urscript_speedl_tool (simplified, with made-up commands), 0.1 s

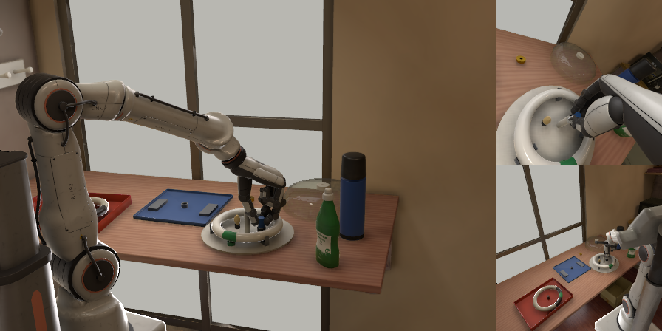R 13 612 1406, -1 100 0, 90 1 44, 6, tips 22 52 176, 34 78 178, 9 80 178, -15 60 79, -31 59 72. Base. Camera 1433, -1 31 95, 100 3 0

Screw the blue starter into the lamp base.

speedl(in_tool([-0.002, -0.002, 0.000, 0.08, -0.07, 0.01]), a=5)
rq_move(255)
set_thumb([0.000, -0.090, 0.030])
set_index([0.010, 0.050, 0.010])
set_middle([0.000, 0.050, 0.020])
set_ring([0.014, -0.005, 0.003])
set_little([-0.017, 0.001, 0.001])
set_base([0.000, 0.000, 0.00])
